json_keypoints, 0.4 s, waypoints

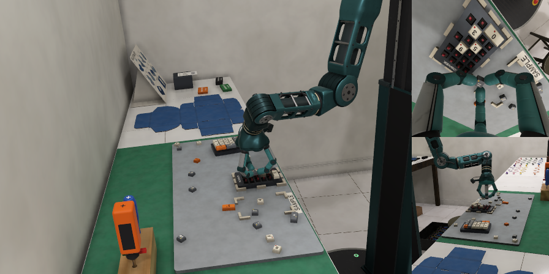R 432 6 65, 0 1 -100, -7 100 1, 17, tips 0 -16 136, 15 8 137, -15 8 137. Base. Camera 787 1029 663, -19 -90 -39, -96 25 -9
{"arm": {"points": [432.4, 4.8, 184.6, 433.4, -12.8, 64.5, 430.7, 23.9, 64.8], "thumb": [0.0, -16.2, 135.9], "index": [14.7, 8.5, 136.9], "middle": [-14.6, 8.5, 136.6]}, "base": [0.0, 0.0, 0.000]}

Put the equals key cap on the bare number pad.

{"arm": {"points": [443.2, -57.1, 178.3, 441.3, -68.1, 58.3, 444.7, -46.5, 58.3], "thumb": [0.0, -12.3, 133.9], "index": [6.6, 3.4, 130.9], "middle": [-7.7, 4.5, 131.7]}}
